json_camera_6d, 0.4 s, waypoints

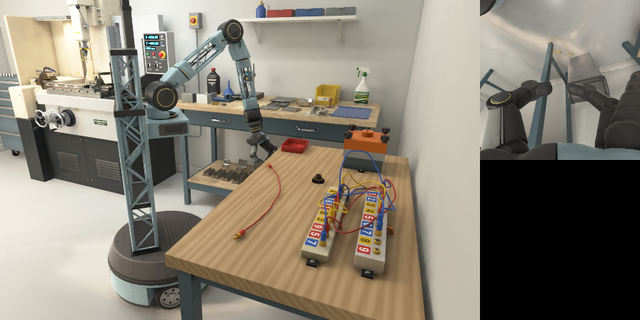R 141 9 1876, 25 97 3, 77 -22 59, 25, tips 0 -26 158, 30 125 157, 0 23 160, -30 125 157. Base. Camera 1350, 0 -94 -35
{"arm": {"position": [0.141, 0.009, 1.876], "rotation": [-0.581, 0.123, 0.804, 0.773, -0.224, 0.593], "gripper": 0.025, "thumb": [0.000, -0.026, 0.158], "index": [0.030, 0.125, 0.157], "middle": [0.000, 0.023, 0.160], "ring": [-0.030, 0.125, 0.157]}, "base": [0.000, 0.000, 0.000]}

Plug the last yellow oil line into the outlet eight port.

{"arm": {"position": [0.174, 0.002, 1.882], "rotation": [-0.550, 0.141, 0.823, 0.763, -0.317, 0.563], "gripper": 0.025, "thumb": [0.000, -0.025, 0.158], "index": [0.030, 0.124, 0.158], "middle": [0.000, 0.023, 0.160], "ring": [-0.030, 0.124, 0.157]}, "base": [0.000, 0.000, 0.000]}
